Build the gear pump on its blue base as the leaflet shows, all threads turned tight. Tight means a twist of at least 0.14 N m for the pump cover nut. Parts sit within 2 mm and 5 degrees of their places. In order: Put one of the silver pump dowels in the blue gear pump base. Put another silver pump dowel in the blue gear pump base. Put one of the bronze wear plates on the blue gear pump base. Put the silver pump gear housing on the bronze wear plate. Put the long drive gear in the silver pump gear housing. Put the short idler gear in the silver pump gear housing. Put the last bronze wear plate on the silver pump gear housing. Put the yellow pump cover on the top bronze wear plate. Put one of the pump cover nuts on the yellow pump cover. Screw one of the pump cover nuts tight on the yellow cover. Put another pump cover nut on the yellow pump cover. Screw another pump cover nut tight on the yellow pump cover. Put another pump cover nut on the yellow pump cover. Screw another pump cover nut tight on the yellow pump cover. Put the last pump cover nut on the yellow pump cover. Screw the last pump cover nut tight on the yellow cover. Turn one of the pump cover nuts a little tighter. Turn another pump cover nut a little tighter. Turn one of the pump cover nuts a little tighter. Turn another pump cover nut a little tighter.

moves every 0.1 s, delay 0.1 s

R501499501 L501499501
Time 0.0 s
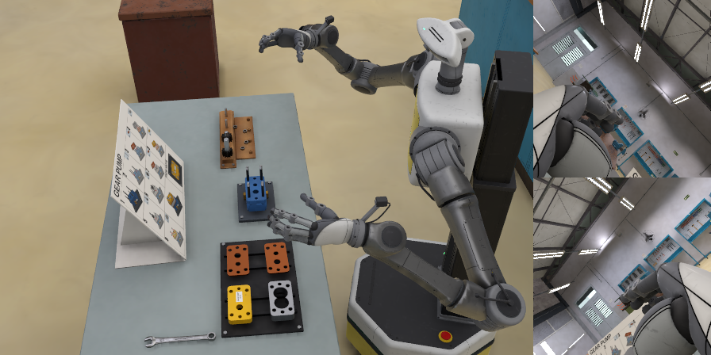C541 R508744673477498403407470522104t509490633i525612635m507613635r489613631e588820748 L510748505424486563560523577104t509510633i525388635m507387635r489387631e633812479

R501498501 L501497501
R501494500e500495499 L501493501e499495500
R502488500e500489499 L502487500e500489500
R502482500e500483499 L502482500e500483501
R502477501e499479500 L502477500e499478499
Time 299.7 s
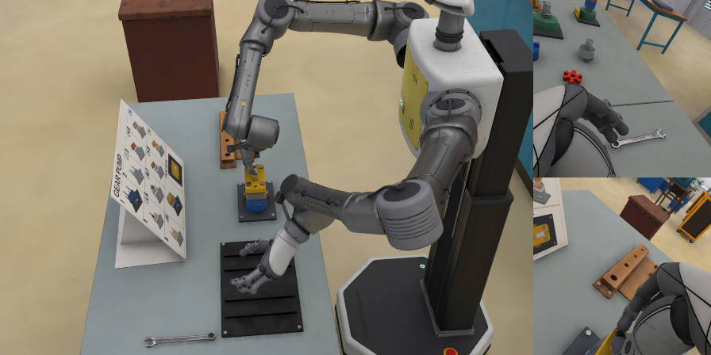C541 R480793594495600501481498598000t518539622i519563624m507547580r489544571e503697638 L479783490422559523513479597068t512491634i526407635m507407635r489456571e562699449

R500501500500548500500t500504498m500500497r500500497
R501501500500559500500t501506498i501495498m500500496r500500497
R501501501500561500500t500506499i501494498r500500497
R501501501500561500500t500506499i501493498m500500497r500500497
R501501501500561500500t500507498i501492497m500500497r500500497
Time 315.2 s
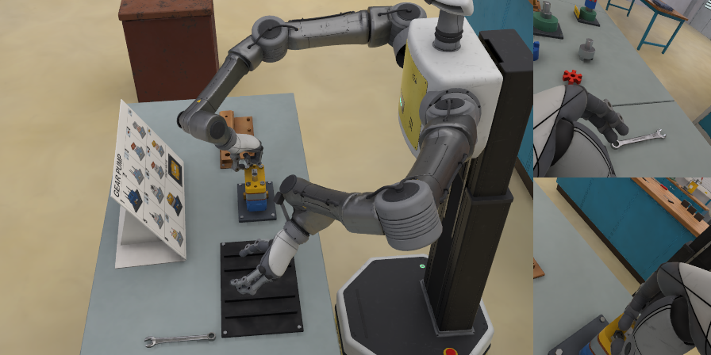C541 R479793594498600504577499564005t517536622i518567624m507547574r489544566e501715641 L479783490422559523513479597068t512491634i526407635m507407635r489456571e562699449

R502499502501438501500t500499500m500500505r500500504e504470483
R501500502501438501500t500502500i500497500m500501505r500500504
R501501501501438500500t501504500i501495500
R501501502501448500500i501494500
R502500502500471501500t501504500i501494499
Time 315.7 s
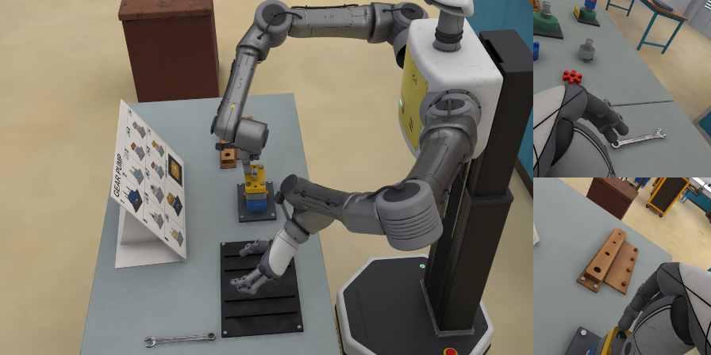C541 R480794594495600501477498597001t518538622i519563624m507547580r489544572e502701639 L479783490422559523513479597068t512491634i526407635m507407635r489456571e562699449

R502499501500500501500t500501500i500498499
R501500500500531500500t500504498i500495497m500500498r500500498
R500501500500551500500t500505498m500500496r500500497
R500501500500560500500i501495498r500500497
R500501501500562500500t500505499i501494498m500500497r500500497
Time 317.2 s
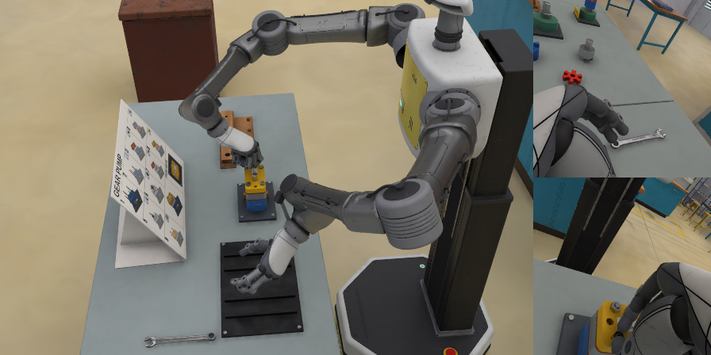C541 R479793594504600505594498465000t518539622i519563624m507548573r489544565e501722662 L479783490422559523513479597068t512491634i526407635m507407635r489456571e562699449

Rt499495500i499505500m500500503r500500503
Ri499504500m500500505r500500504
Rm499500506r500500504
Rm499500502r500500503
Rm500500502r500500502
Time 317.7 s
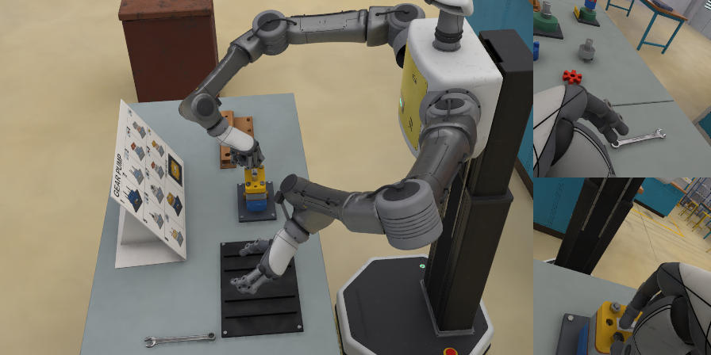C541 R479793594504600504594498465007t517534622i518568624m507547579r489544571e501722662 L479783490422559523513479597068t512491634i526407635m507407635r489456571e562699449

Rm500500502
Rr500500501
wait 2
R502500501500476501500i500499500
R502500501500451501500
R502499499500439500500
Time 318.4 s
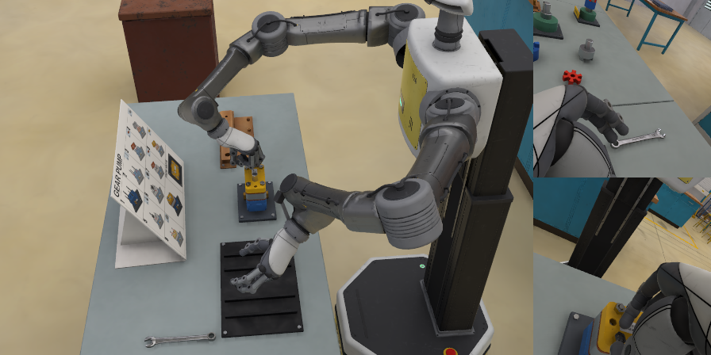C541 R479793594501600505600499508007t517534622i518568624m507547580r489544571e500721654 L479783490422559523513479597068t512491634i526407635m507407635r489456571e562699449

R502499499501438500500
R502498501501438501500
R502498502501438501500
R502499502501438501500
R502500502501437500500t500501500i500498500e504469488
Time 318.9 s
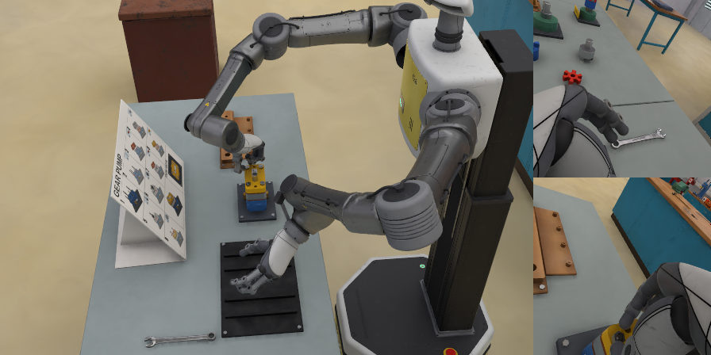C541 R480793594496600503538499592007t517534622i518568624m507547580r489544571e501711639 L479783490422559523513479597068t512491634i526407635m507407635r489456571e562699449

R501501502501438500500t501504500i501495500
R501501502501442501500i501494500
R502500501501464501500t501504500i501494499
R502499501500491500500t501504500i500499499
R500500500500523500500t501504500
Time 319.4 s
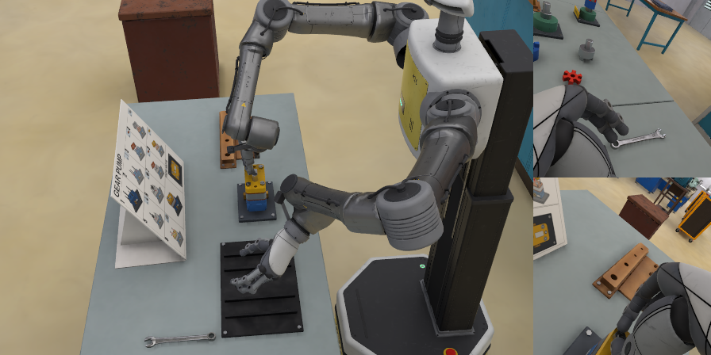C541 R480794594495600500479498598000t518539622i519563624m507547580r489544571e502700639 L479783490422559523513479597068t512491634i526407635m507407635r489456571e562700449

R500500500500546500500t500502499i500496498
R500500500500558500500t500504498i501494498m500500498r500500498
R501501501500561500500i501493498m500500496r500500497
R501501501500562500500t500503499r500500497
R501501501499562500500t500505498i501493497m500500497r500500497
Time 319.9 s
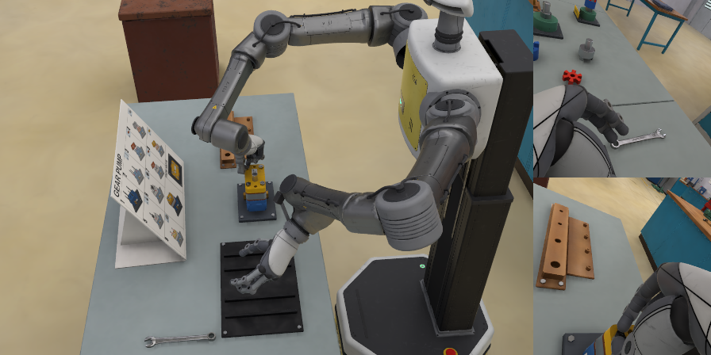C541 R479794594497600505565498576000t518539622i519563624m507547577r489544568e501714639 L479783490422559523513479597068t512491634i526407635m507407635r489456571e562700449

R501501501499561500500t500506498i501492497m500500497r500500497
R500501501499561500500t500507498m500500497r500500497
R500501501500561500500t500508497i501491496m500500497r500500497
R500501501500558500500t500506498i501493497e501512546
R500500501499538500500t500502499i500498499m500500501r500500501
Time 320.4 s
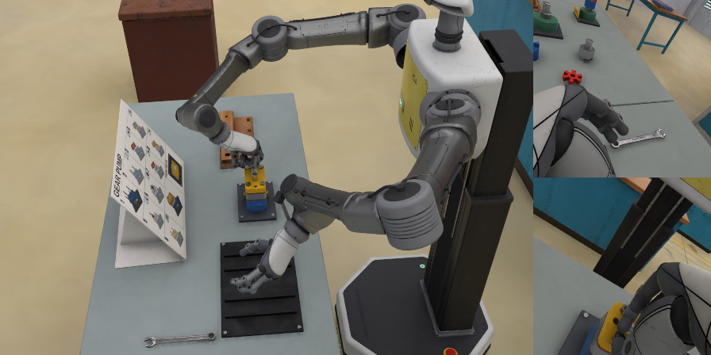C541 R479794594502600506598499480000t518539622i519562624m507547572r489544564e501723657 L479783490422559523513479597068t512491634i526407635m507407635r489456571e562700449

R501498501499513499500t500499500i501500500
R501498500499480500500i500501500
R501498500499454500500t500498500
R502497500500441500500i500502500
R503498501501439500500t500497500i500503500
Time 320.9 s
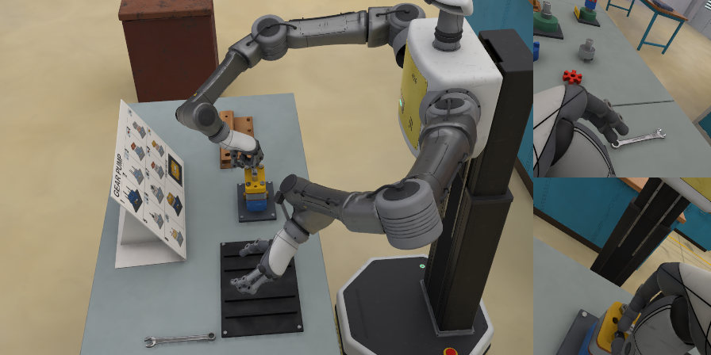C541 R479793594501600504598499519003t517537622i519564624m507547574r489544566e500721649 L479783490422559523513479597068t512491634i526407635m507407635r489456571e562699449

R503498501501438501500t500499500
R502499502501438501500t500499500i499502500m500500503r500500503
R501499502501438501500m500500504r500500504
R501500502501438500500t500501501i500498500m500500506r500500505e503471487
R502500502501438500500t501504501i501494500m500500504
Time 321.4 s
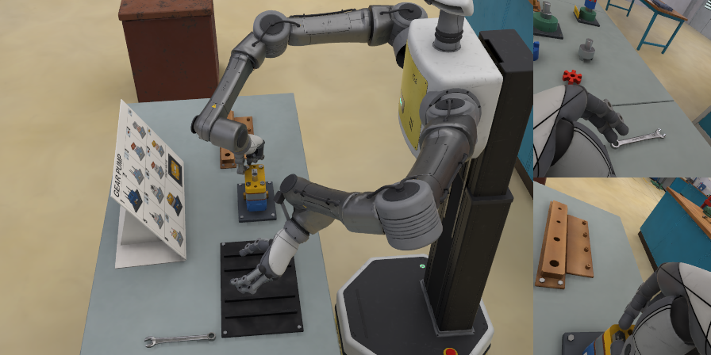C541 R479794594496600502517499599005t517536622i519566624m507547579r489544570e501708638 L479783490422559523513479597068t512491634i526407635m507407635r489456571e562699449

R502500502501443501500
R502500502500463501500t501506500i500494500
R501500501t500503499i500497498
R500500501500499500500t501506498i501494497m500500498r500500498
Rm500500497r500500497
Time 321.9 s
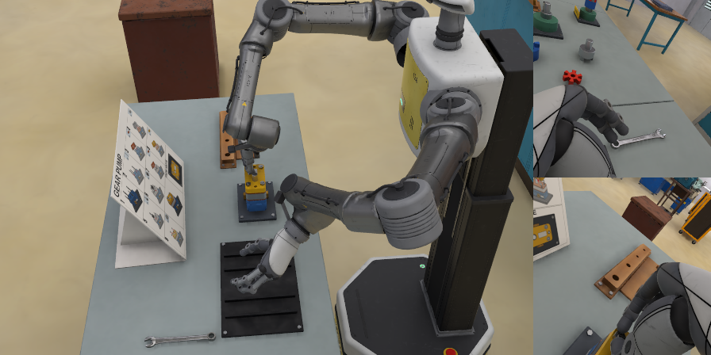C541 R480794594495600500474498597000t518539623i519563624m507547579r489544570e502700639 L479783490422559523513479597068t512491634i526407635m507407635r489456571e562699449

R501500501t500505498m500500496r500500497
Rm500500497r500500497
R501500501500504500500t500505498m500500497
R501500501500524500500
R501500501500546500500t500505498m500500498r500501499
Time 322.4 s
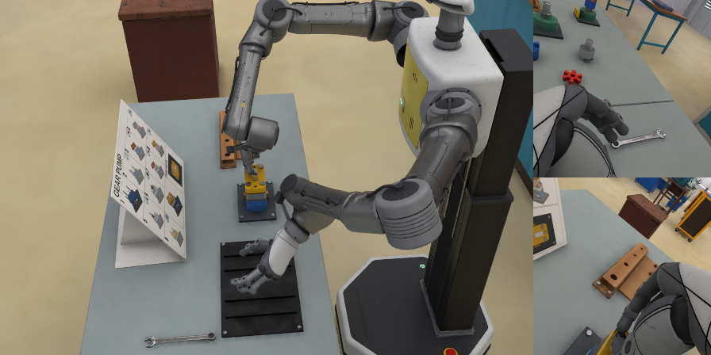C541 R480794594494600501487498599000t518539622i519563624m507547575r489544567e502702639 L479783490422559523513479597068t512491634i526407635m507407635r489456571e562699449

R501501500500559500500
R501501500500561500500t501506498i501494497m500500499r500501498
R501501501499561500500t500507498i501493496m500500498r500501498
R501501501499561500500
R501501501500561500500t500508497i501491495m500501497r500501498
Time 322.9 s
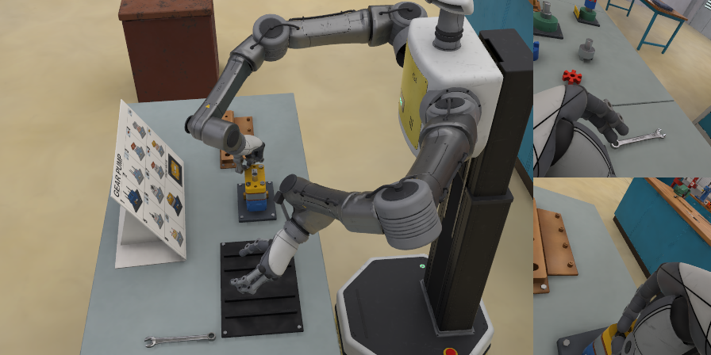C541 R479794594499600506586498551000t518539622i519563624m507547572r489545564e501717641 L479783490422559523513479597068t512491634i526407635m507407635r489456571e562699449

R501501501500561500500t501509497i502490495r500501498
R501501501499562500500t501509497m500501497r500501497e498516542
R500500502499558500500t500507498i501492497m500500499r500500499
R501499502499539499500t500502499i500498499r500500501
R501498502499513499500t500499500i500501500m500500502
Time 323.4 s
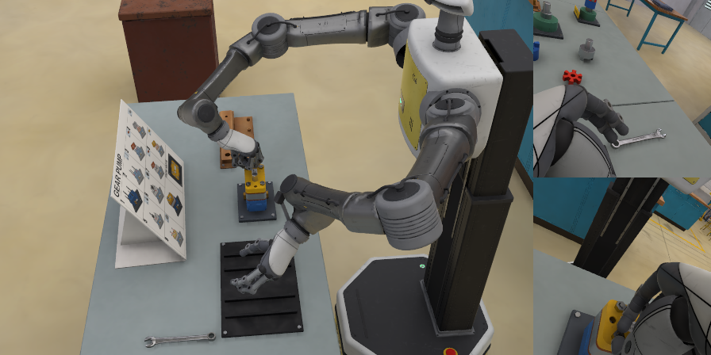C541 R479794594503600505595498467000t518539622i519562624m507548569r489546562e501723660 L479783490422559523513479597068t512491634i526407635m507407635r489456571e562699449

R501497501499480500500i500501500r500500501
R502497500500454500500t500499500i500502500m500500501
R503497499500441500500t500498500i500502500
R502498500501439500500t499497500i499503500m500499504r500498504
R502498501501438501500m500499506r500499505
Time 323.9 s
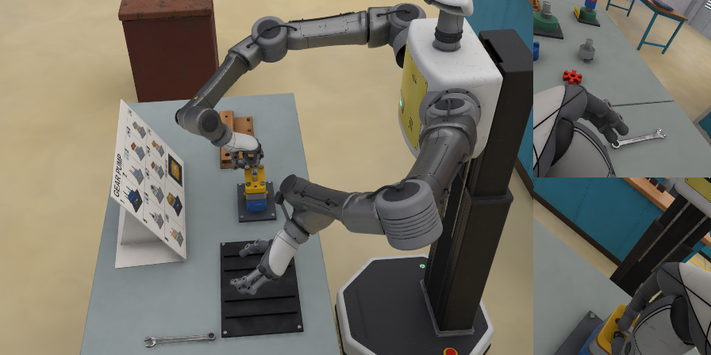C541 R479793594500600505592499540003t517537622i519565624m507548572r489546564e500719645 L479783489422559523513479597068t512491634i526407635m507407635r489456571e562699449

R502499502501438501500t500498500m500500506r500499505e505466469
R502499502501438501500m500500505r500499504
R502499503501438500500t500501500i500498500m499500504r500499504
R502501502501438500500t501504501i501495500
R501501502501443500500
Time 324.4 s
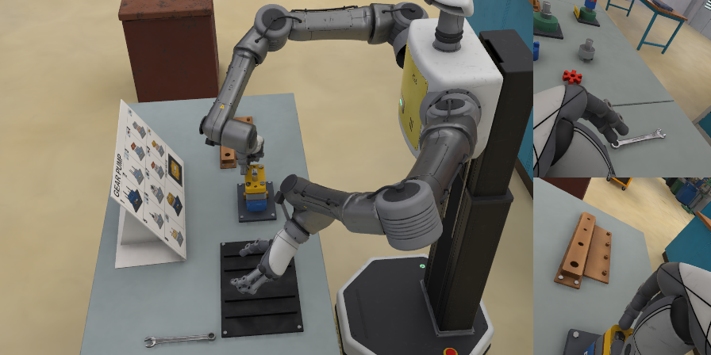C541 R480794594495600501495499600002t518538622i519564624m506547580r489544571e502702637 L479783490422559523513479597068t512491634i526407635m507407635r489456571e562699449

R501500502500464501500t501504500i501495500
R501499501500491501500t500502499i500498499
R500500500500522500500t500505498i500495497m500500498r500500498
R500500500500546500500m500500497r500500497
R501500500500559500500t501505498i501495498m500500496r500500497
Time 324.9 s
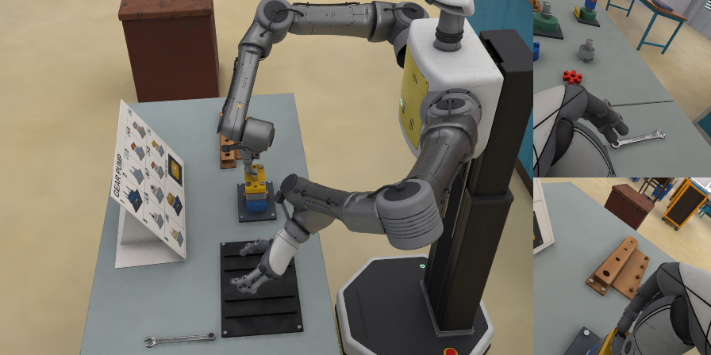C541 R479794594495600502506498600000t518539622i519563624m506547578r489544570e502703637 L479783490422559523513479597068t512491634i526407635m507407635r489456571e562699449

R501501501500561500500t500505499m500500497r500500497e498530500
R501501501500561500500t500505499i501494498m500500497r500500497
R501501501499561500500t500506498i501493497m500500497r500500497
R501501501499561500500
R500501502499561500500t500507497i501492496m500500497r500501497
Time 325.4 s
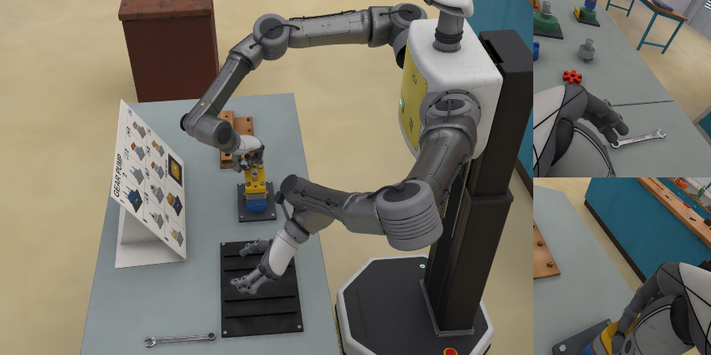C541 R479794594499600506591499542000t518540622i519563624m507547573r489544565e500716643 L479783490422559523513479597068t512491634i526407635m507407635r489456571e562700449

R500501502500562500500t500508498i501491496
R501500502500558500500t500507498i501493497
R501497502499539499500t500502499i501498499m500500501r500499501
R501496502499517499500t500500499i500501500m500500502r500499502
R501496501
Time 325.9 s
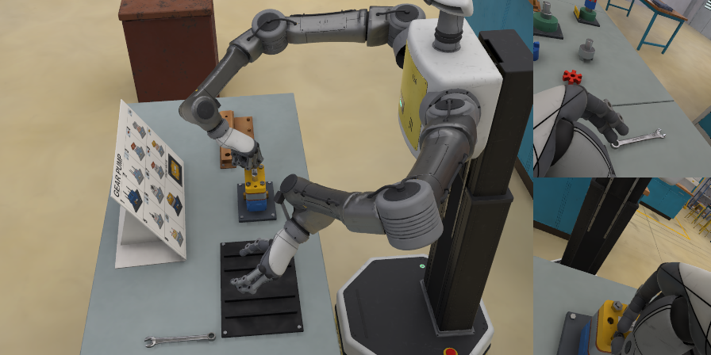C541 R479793594504600505594498466000t518539622i519563624m507547573r489544565e501721661 L479783490422559523513479597068t512491634i526407635m507407635r489456571e562700449

R502497501499501500500t500499500i500501500
Rt499495501i499504500m500500502r500500503
Rt499495501i499504500m500501504r500500504
Rr500500505
Rm500500502
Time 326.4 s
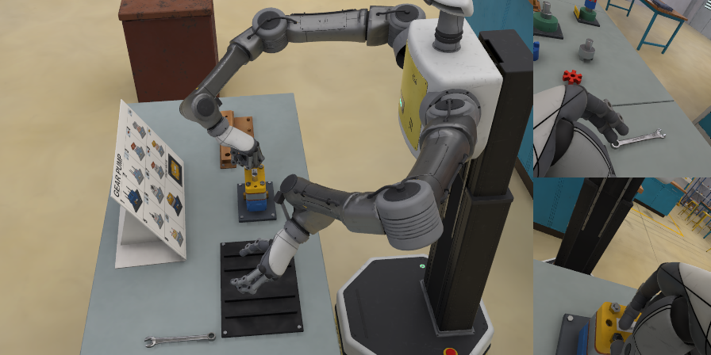C541 R479793594504600504594498465007t517535622i518567624m507548576r489544569e501721662 L479783490422559523513479597068t512491634i526407635m507407635r489456571e562700449

Rt500499500m500500502
Rm500500502
Rm500500502r500500501
Rm500500502
Rm500500502
hold
R501499501t500499500i500501500
R501497501
R501494501499499501500
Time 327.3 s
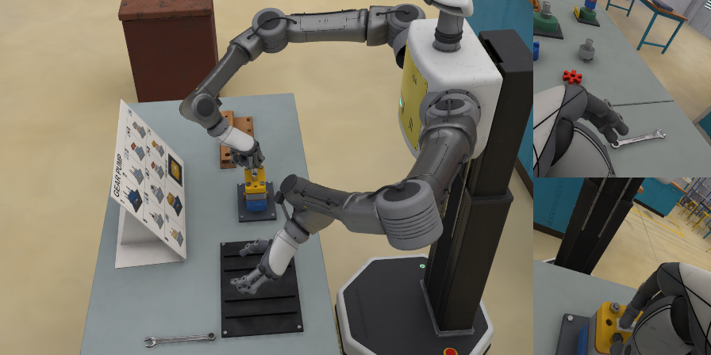C541 R479792594504600504594498465009t517533622i518569624m507547580r489544571e501720662 L479783490422559523513479597068t512491634i526407635m507407635r489456571e562700449

R501487502497498502500
R502483502496493503500
R502487502497480502500
R503495502498467501500
R503499501500457500500
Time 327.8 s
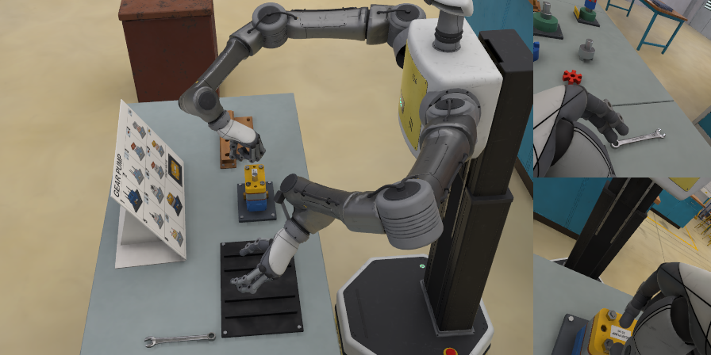C541 R480788594500600499600500499009t517533622i518569624m507547580r489544571e500717659 L479783490422559523513479597068t512491634i526407635m507407635r489456571e562700449

R503499501501451500500
R503499501501448500500e502485461
R503499502501448500500
R503499502501449501500
R503499502501449501500
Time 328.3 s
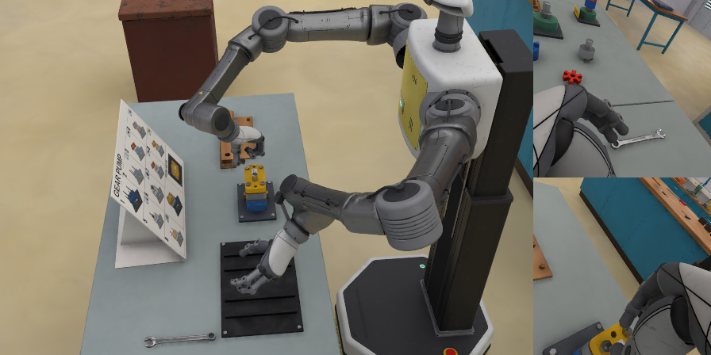C541 R481788594500600499563501578009t517533622i518569624m507547580r489544571e501709643 L479783490422559523513479597068t512491634i526407635m507407635r489456571e562700449

R503499502501449500500
R503499501501448500500
R503499501500448501500
R503499502500450501500
R503499502500456500500
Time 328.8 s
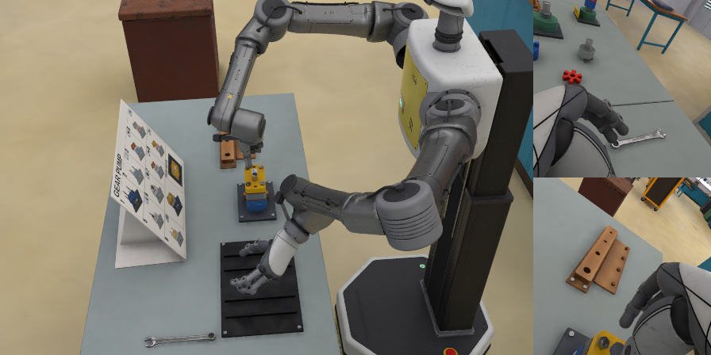C541 R481788595500600499485501599009t517533622i518569624m507547580r489544571e502697642 L479783490422559523513479597068t512491634i526407635m507407635r489456571e562700449

R502499502501464500500
R502500501500474500500
R502502501500484500500
R501502501500492500500
hold
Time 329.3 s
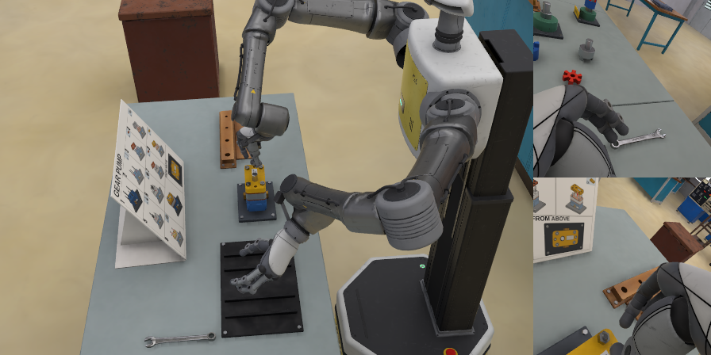C541 R482789595501600500445500584009t517533622i518569624m507547580r489544571e503693644 L479783490422559523513479597068t512491634i526407635m507407635r489456571e562700449

R501499501
hold
R501500501
R497506500
R494512499
R495515500
R499513501t500502500i500497500
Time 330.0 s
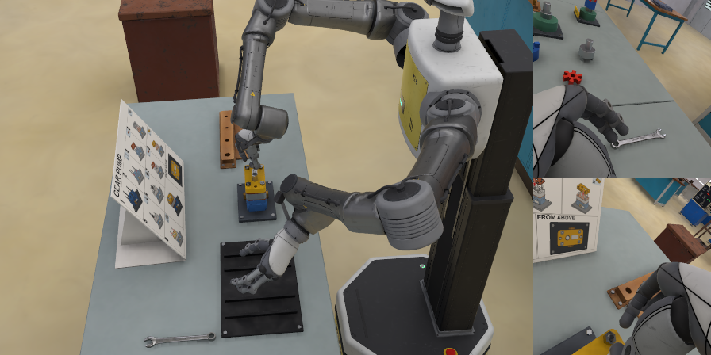C541 R480793594501600500446500584009t517533622i518569624m507547580r489544571e502696643 L479783490422559523513479597068t512491634i526407635m507407635r489456571e562700449

R501507501t501505500i501494500
Rt501505500
Rt501505500i500494500
Rt501505500i500495500
Rt501505500i500494500
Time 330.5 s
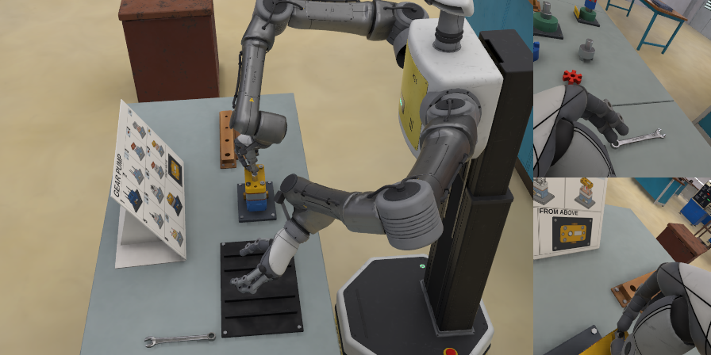C541 R480794594500600500446500584000t518539623i519562624m507547580r489544571e502697643 L479783490422559523513479597068t512491634i526407635m507407635r489456571e562700449

Rt501505500i501494500
Rt501506498i501493497r500500499
Rt502516493i503484491m500499497r500500497
Rt503525488i505476484
Rt503527487i505475483m500500496r500500497
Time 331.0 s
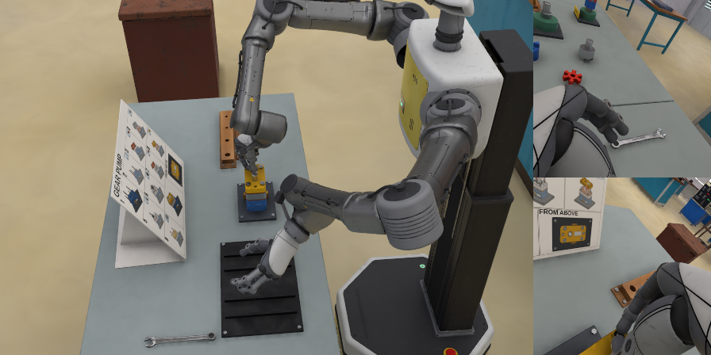C541 R480794594500600500446500584000t518541623i519560625m507547578r489544569e502697643 L479783490422559523513479597068t512491634i526407635m507407635r489456571e562700449

Rt503526487m500500497r500500497
Rt503526487m500500497r500500497
Rt503526487i505474483m500500497r500500497
R500502501500503500500t503526487m500500497r500501497
R500502500500515500500t503526487m500500497r500501497
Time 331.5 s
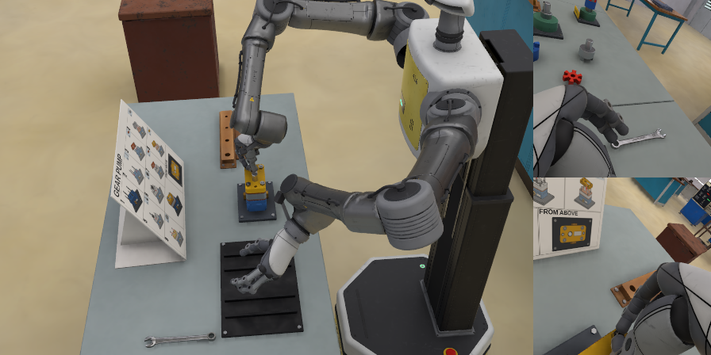C541 R480794594500600500449500586000t518541623i519561625m507547573r489545564e502697643 L479783490422559523513479597068t512491634i526407635m507407635r489456571e562700449

R500502500500527500500t503526487m500500497r500501497
R500502500500533500500t503526486m500500497r500501497
R500502500500534500500t503526486m500500497
R500502501500535501500t503527486m500501498r499501499
R500502501500535501500t503527486m500501498
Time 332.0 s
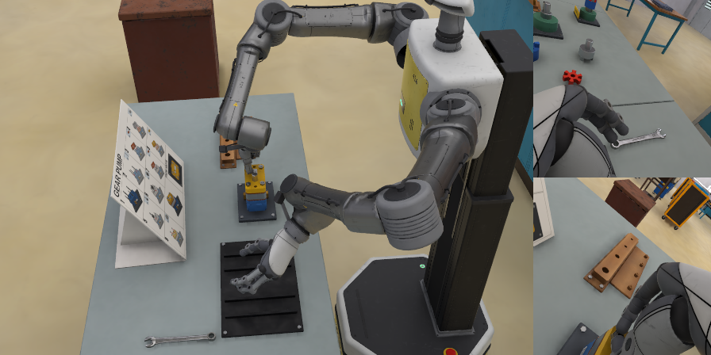C541 R480794594500600500498500600000t518540623i519561625m507547569r489546560e501705639 L479783490422559523513479597068t512491634i526407635m507407635r489456571e562700449

R500503501500535500500t503527486m500501499e499519495
R500503501499535500500t504527486
R499503501499535500500t504528485
R499503501500532500500t504528485
R498504502500521500500t504529485
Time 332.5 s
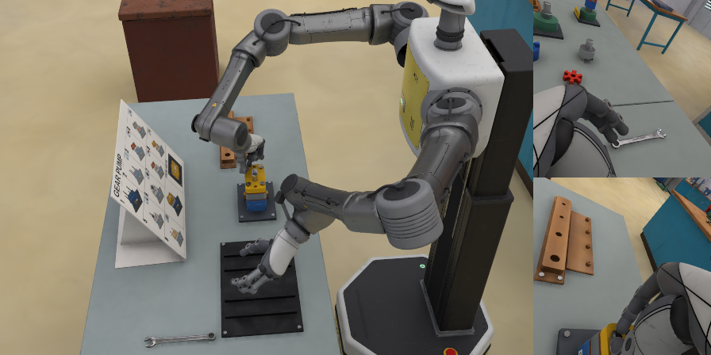C541 R481794593500600500554500584000t518539624i519561625m507548568r488546560e501712640 L479783490422559523513479597068t512491634i526407635m507407635r489456571e562699449

Rt504528485
Rt504528485
Rt504528485
Rt503521490i504481489
Rt501506498i501494498
Rt500499500i500501500
hold
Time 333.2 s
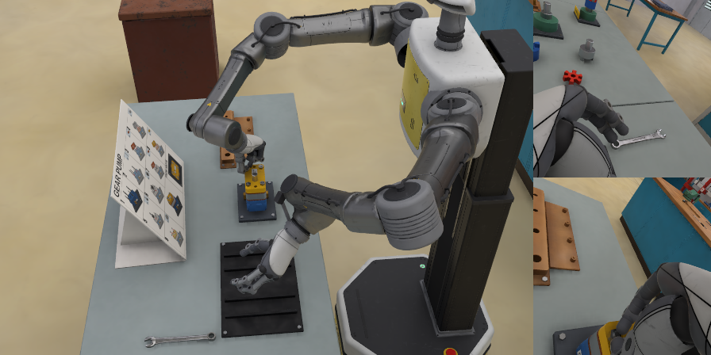C541 R480794594500600500560500580000t518539624i519562624m507548568r488546560e501713641 L479783490422559523513479597068t512491634i526407635m507407635r489456571e562699449

Rt500499500i500501500
R500502502t500499500i500501500
Rt500498500i500502500m500499502r500499502
Rt499496499i499505499m500499506r500499505
Rt499495499i499506500m500498508r501499506
